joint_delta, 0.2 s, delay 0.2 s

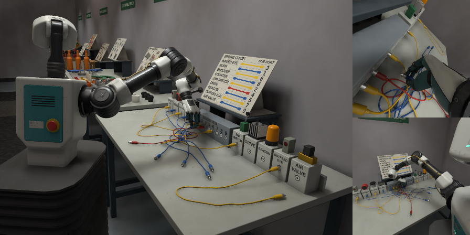R joints -32 133 70 -63 90 -40, 425 -535 73, -1 1 -100, -87 -50 0, 9, tips 13 33 124, 24 56 125, 7 58 125, -10 43 56, -22 41 51. Torso joints 193. Base. Camera -918 -508 522, 96 4 -29, 6 -100 3

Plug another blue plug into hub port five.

R494500495502496498491t506522492i497489496m499489495r500499500l500500500 B500501500
